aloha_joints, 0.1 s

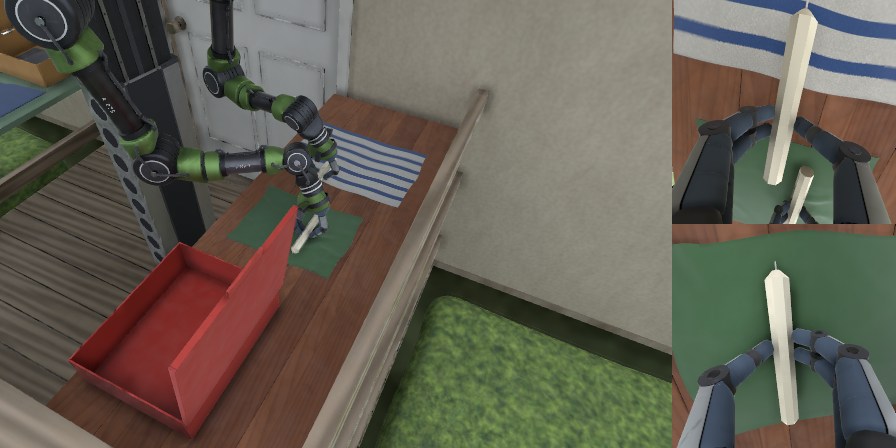R joints -41 9 85 -23 -70 -149, 460 44 27, -11 -16 -98, -98 -17 13, 19, tips 0 -19 145, 12 17 145, -12 17 145. L joints -8 -19 120 -20 -72 -159, 374 230 71, -13 12 -98, 96 26 -9, 19, tips 0 18 144, 12 -17 146, -12 -19 146. Torso joints 692. Base. Camera 987 -624 973, -37 57 -73, 82 57 4
[-0.141, -0.333, 2.103, -0.351, -1.257, -2.775, 0.15, 0.000, 0.018, 0.144, 0.012, -0.017, 0.146, -0.012, -0.019, 0.146, -0.714, 0.161, 1.478, -0.407, -1.220, -2.595, 0.15, 0.000, -0.019, 0.145, 0.012, 0.017, 0.145, -0.012, 0.017, 0.145, 0.692, 0.000, 0.000, 0.000]

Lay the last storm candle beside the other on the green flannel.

[-0.141, -0.334, 2.104, -0.351, -1.258, -2.774, 0.03, 0.000, 0.006, 0.140, 0.012, -0.008, 0.143, -0.012, -0.008, 0.142, -0.715, 0.158, 1.471, -0.409, -1.210, -2.589, 0.14, 0.000, -0.020, 0.145, 0.012, 0.018, 0.145, -0.012, 0.018, 0.145, 0.692, 0.000, 0.000, 0.000]
